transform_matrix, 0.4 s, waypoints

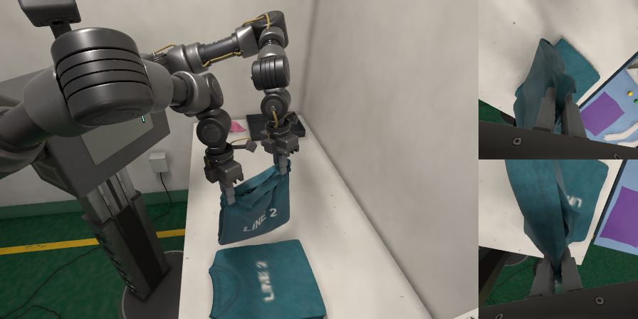R 449 25 382, 16 -7 -98, 88 -43 18, 10. L 536 196 385, 17 -7 -98, 89 -43 18, 9. Base. Camera 701 -368 875, -38 69 -61, 89 46 -3
right matrix: 0.437 0.885 0.162 0.449 0.899 -0.431 -0.074 0.025 0.004 0.178 -0.984 0.382; gripper: 0.010
left matrix: 0.433 0.886 0.168 0.536 0.901 -0.427 -0.071 0.196 0.009 0.182 -0.983 0.385; gripper: 0.009
base: 0.000 0.000 0.000

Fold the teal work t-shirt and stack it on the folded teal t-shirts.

right matrix: 0.333 0.915 0.230 0.485 0.943 -0.327 -0.063 0.024 0.017 0.238 -0.971 0.381; gripper: 0.005
left matrix: 0.325 0.915 0.238 0.550 0.946 -0.319 -0.061 0.198 0.020 0.245 -0.969 0.384; gripper: 0.006
